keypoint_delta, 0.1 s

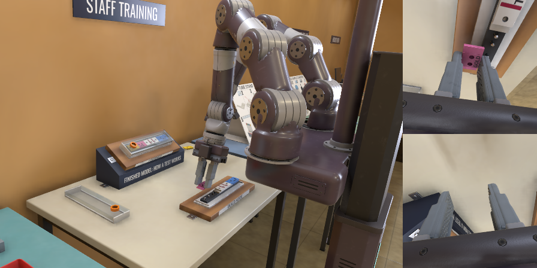R 71 404 1282, -22 95 -25, 73 -1 -69, 50. L 40 430 947, -16 96 -24, 84 0 -54, 24. Base. Camera 500, 2 28 96, 100 -8 0

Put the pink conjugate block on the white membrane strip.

R484508557499500509494501503 L504502506494501504505501499 B500500500
